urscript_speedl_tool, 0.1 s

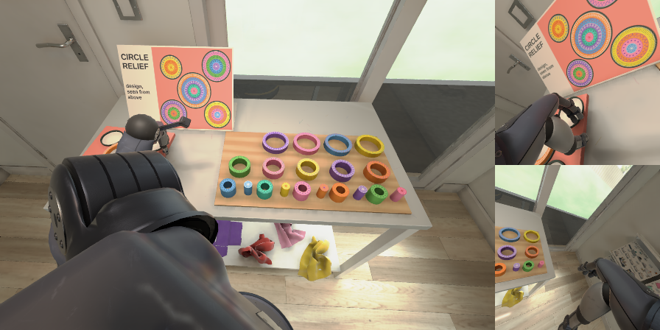R 405 261 143, 0 100 0, 76 0 66, 96, tips 15 -12 123, 21 106 124, 4 106 125, -13 107 122, -28 104 102. L -282 544 508, -3 100 8, 36 8 -93, 26, tips 15 -26 125, 24 -67 125, 6 -68 125, -10 -40 66, -21 -39 59. Base. Head 49 52. Camera 609, 0 79 62, 100 0 0

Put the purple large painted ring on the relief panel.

speedl(in_tool([0.000, 0.000, 0.000, 0.00, 0.00, 0.00]), a=5) # right
rq_move(0) # right
set_thumb([0.000, 0.000, 0.000]) # right
set_index([0.000, 0.000, 0.000]) # right
set_middle([0.000, 0.000, 0.000]) # right
set_ring([0.000, 0.000, 0.000]) # right
set_little([0.000, 0.000, 0.000]) # right
speedl(in_tool([0.226, 0.015, -0.003, 0.01, 0.01, 0.52]), a=5) # left
rq_move(186) # left
set_thumb([0.000, 0.000, 0.000]) # left
set_index([0.000, 0.000, 0.000]) # left
set_middle([0.000, 0.000, 0.000]) # left
set_ring([0.000, 0.000, 0.000]) # left
set_little([0.000, 0.000, 0.000]) # left
set_base([0.000, 0.000, 0.00])
set_head([0.00, 0.00])
